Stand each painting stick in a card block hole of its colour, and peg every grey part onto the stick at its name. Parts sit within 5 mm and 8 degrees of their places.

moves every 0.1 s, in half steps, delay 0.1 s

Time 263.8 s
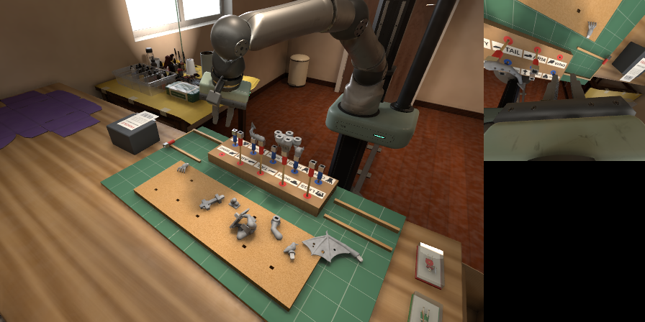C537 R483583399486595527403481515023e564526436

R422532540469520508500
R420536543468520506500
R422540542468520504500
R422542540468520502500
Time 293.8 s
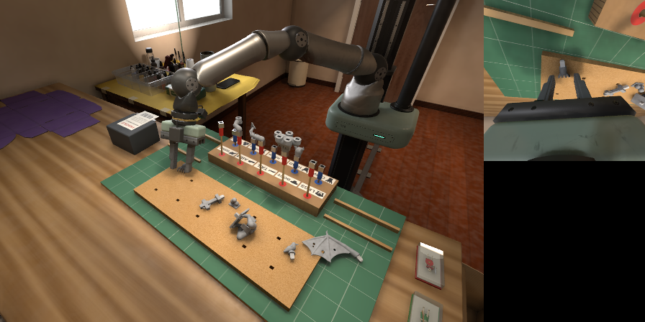C537 R455615386487592463594500466037e536548460

hold
hold
R500500500500500500497
hold
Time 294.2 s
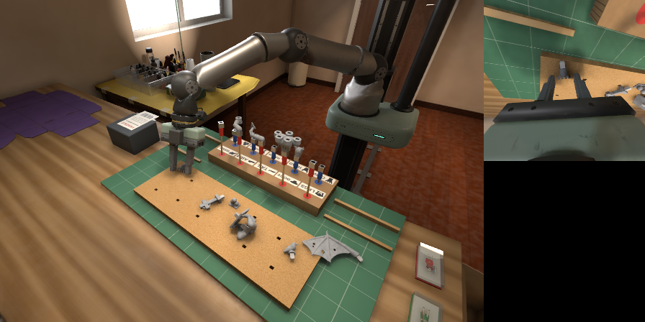C537 R455615386487592463594500466037e536549459

R500500500500500500497
hold
R500500500500500500497
hold
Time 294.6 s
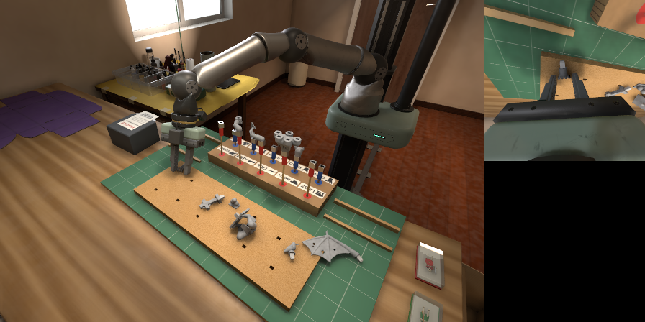C537 R455615386487592463594500466031e536549459

R500500500500500500497
hold
R500500500500500500497
hold
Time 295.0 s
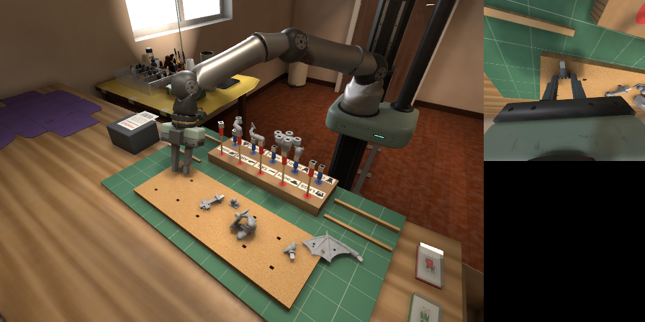C537 R455615386487592463594500466025e536549459

R500500500500500500497
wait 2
R500494500500500500496
R502484500500500500508
R508464500498500500500
